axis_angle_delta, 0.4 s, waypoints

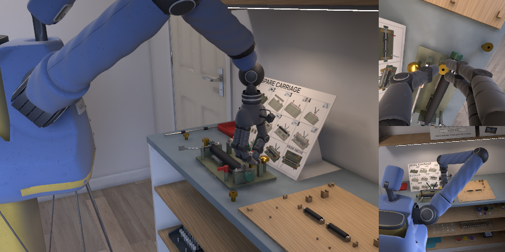R 688 -252 95, 0 1 -100, -88 -48 -1, 12, tips 0 -18 176, 15 17 178, -15 17 178. Base. Camera 323 -1454 597, 13 94 -30, 99 -15 -5

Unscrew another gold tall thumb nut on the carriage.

position: -0.2 0.2 -0.1; rotation: 0.00 -0.01 1.00 47.3; gripper: 0.0; thumb: 0.0 0.8 -0.3; index: 0.0 -0.6 -0.2; middle: 0.0 -0.7 -0.2
base: 0.0 0.1 0.0
